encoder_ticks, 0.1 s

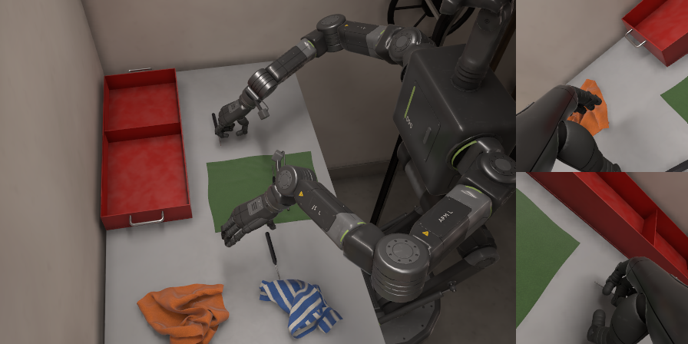R joints 41 60 -55 100 43 -54 41, 499 -332 28, -1 0 -100, 100 2 -1, 12, tips 18 28 106, 17 66 108, 6 43 74, -10 41 66, -22 39 60. L joints 98 35 -105 105 56 -68 80, 520 111 163, 0 0 -100, -100 0 0, 96, tips 15 12 123, 21 -106 124, 4 -106 125, -13 -107 122, -28 -104 102. Torso joints 359. Base. Camera 622 759 1234, -12 -61 -79, -98 18 0
2512,2733,1423,3184,2540,1428,2511,12,18,28,106,17,66,108,6,43,74,-10,41,66,-22,39,60,3158,2448,854,3245,2682,1274,2960,96,15,12,123,21,-106,124,4,-106,125,-13,-107,122,-28,-104,102,359,0,0,2048

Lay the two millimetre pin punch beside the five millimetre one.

2536,2737,1429,3074,2627,1489,2386,12,18,28,107,17,66,108,6,44,74,-10,41,66,-21,39,60,3158,2448,854,3245,2682,1274,2960,96,15,12,123,21,-106,124,4,-106,125,-13,-107,122,-28,-104,102,359,0,0,2048
